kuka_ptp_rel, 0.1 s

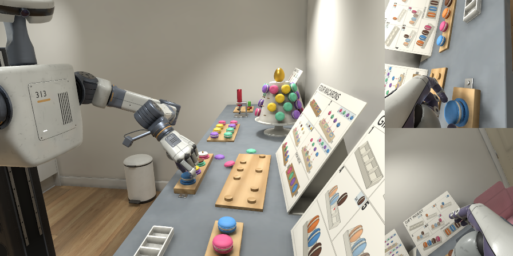R joints -7 47 76 128 -87 85 -111, 351 -447 346, 61 73 -31, 77 -63 7, 96, tips 15 -12 123, 21 106 124, 4 106 125, -13 107 122, -28 104 102. L joints 61 37 -74 125 29 -82 29, 500 71 36, 30 27 -91, -71 71 -2, 24, tips 15 -19 107, 17 -73 108, 7 -44 64, -10 -43 57, -22 -42 51. Torso joints 598. Base. Camera 725 -673 377, -26 94 -24, 97 25 -7

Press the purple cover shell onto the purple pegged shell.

L: GRIP(24.3)
L: SET_middle({middle_x 0.0, middle_y -1.0, middle_z 1.0})
L: SET_ring({ring_x 0.0, ring_y -1.0, ring_z 0.0})
L: SET_little({little_x 1.0, little_y 2.0, little_z 2.0})
